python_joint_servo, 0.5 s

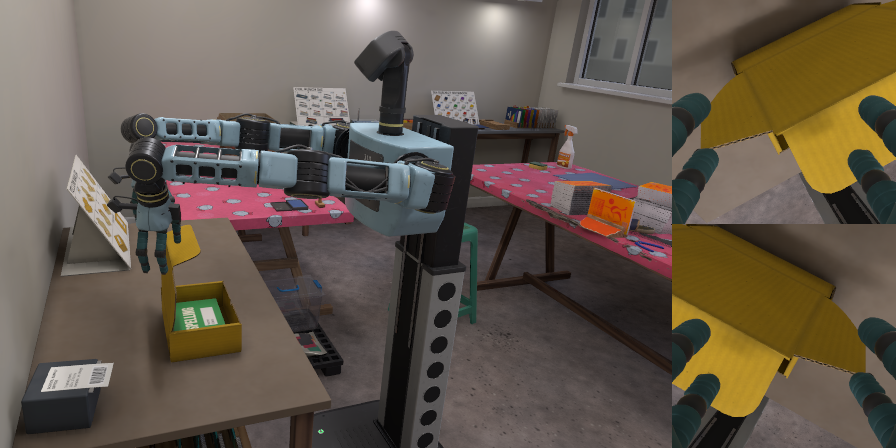R joints 95 7 -84 27 104 -96 89, 620 -105 266, -10 27 -96, 37 -88 -29, 82, tips 19 -49 131, 19 49 131, -19 49 131, -19 -49 131. L joints 99 1 -112 17 -50 94 -97, 623 101 267, -10 -27 -96, -38 -88 29, 82, tips 18 49 131, 19 -49 131, -19 -49 131, -19 49 131. Torso joints 692. Base. Camera 704 1200 729, -37 -86 -34, -93 37 6
right.servo_j([1.651, 0.120, -1.474, 0.465, 1.808, -1.681, 1.552])
right.gripper.move(0.082)
right.move_thumb(0.019, -0.049, 0.131)
right.move_index(0.019, 0.049, 0.131)
right.move_middle(-0.019, 0.049, 0.131)
right.move_ring(-0.019, -0.049, 0.131)
left.servo_j([1.734, 0.015, -1.950, 0.296, -0.869, 1.644, -1.700])
left.gripper.move(0.082)
left.move_thumb(0.018, 0.049, 0.131)
left.move_index(0.019, -0.049, 0.131)
left.move_middle(-0.019, -0.049, 0.131)
left.move_ring(-0.019, 0.049, 0.131)
torso.move(0.692)
base.move(0.000, 0.000, 0.000)

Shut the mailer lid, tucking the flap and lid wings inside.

right.servo_j([1.626, 0.379, -1.473, 0.977, 1.741, -1.490, 1.752])
right.move_thumb(0.018, -0.049, 0.131)
right.move_middle(-0.019, 0.050, 0.131)
right.move_ring(-0.019, -0.048, 0.131)
left.servo_j([1.865, 0.319, -1.978, 0.936, -0.949, 1.309, -1.497])
base.move(0.000, 0.000, -0.001)
